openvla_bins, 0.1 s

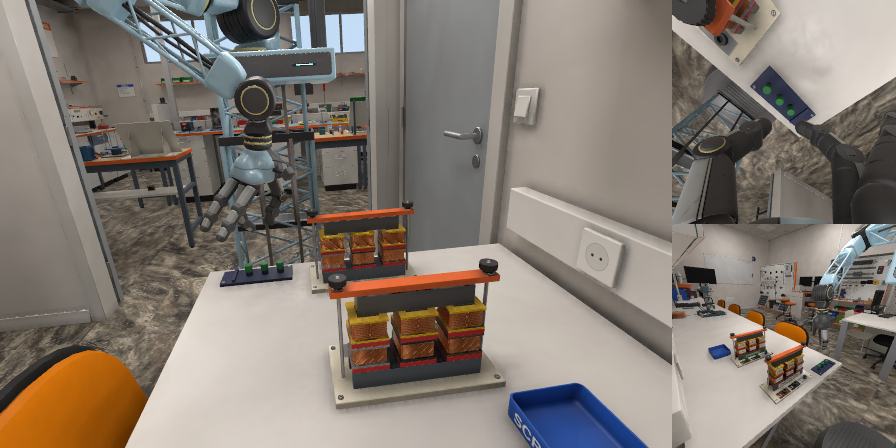R -181 -9 844, -7 90 43, -64 29 -71, 31, tips 0 -29 176, 30 125 157, 0 26 178, -30 124 157. Camera 430, -6 -94 -34

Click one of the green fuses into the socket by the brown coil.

118 141 135 130 121 129 52 128 128 128 128 128 128 128 128 128 128 128 128
